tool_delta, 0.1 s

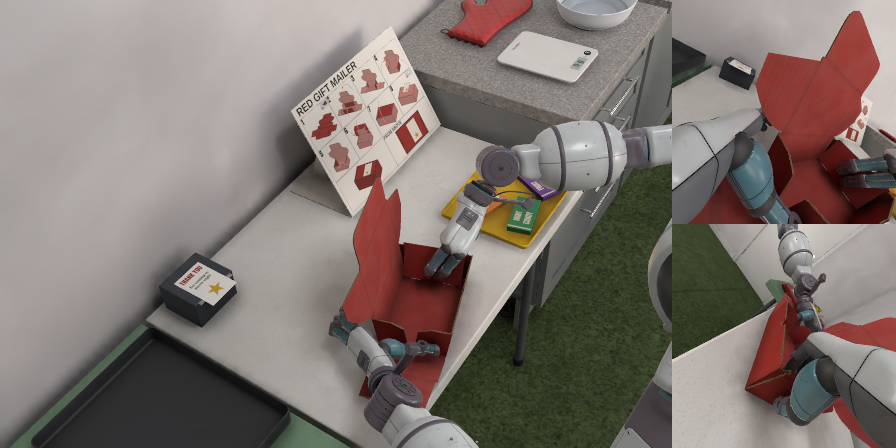R 125 1298 1195, -38 92 9, -47 -11 -88, 23, tips 21 37 153, 28 79 153, 5 81 153. L 10 1299 1032, 46 46 76, 86 0 -52, 119, tips 21 44 130, 30 -160 130, 6 -161 131. Base. Camera 1338, -6 69 72, 100 8 0

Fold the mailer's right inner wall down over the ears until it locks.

R511503499503499508485t502533488i501480492m500489497 L500497499499500500500t500500500i500500500m500500500 B500500500
